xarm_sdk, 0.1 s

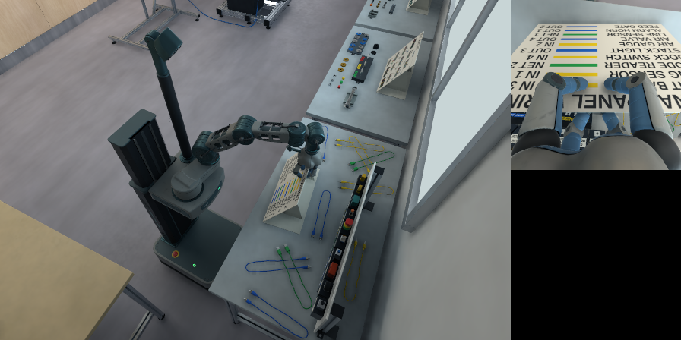R 553 291 239, 0 0 -100, 59 81 0, 24, tips 0 -33 157, 33 0 157, 0 10 159, -10 0 159. Base. Camera 759 -542 1385, -30 51 -81, 87 49 -1
arm.set_servo_cartesian([552.9, 290.7, 238.8, -179.8, 0.1, 143.8])
arm.set_gripper_position(128)
arm.move_thumb(0.0, -32.8, 157.3)
arm.move_index(32.9, 0.0, 157.2)
arm.move_middle(0.0, 10.4, 158.7)
arm.move_ring(-10.4, 0.0, 158.7)
base.move(0.0, 0.0, 0.0)

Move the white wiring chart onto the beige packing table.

arm.set_servo_cartesian([553.4, 290.8, 238.4, -179.8, 0.1, 143.8])
arm.set_gripper_position(25)
arm.move_thumb(0.0, -26.8, 155.3)
arm.move_index(23.9, 0.0, 154.2)
arm.move_middle(0.0, 2.3, 153.5)
arm.move_ring(-2.3, 0.0, 153.5)
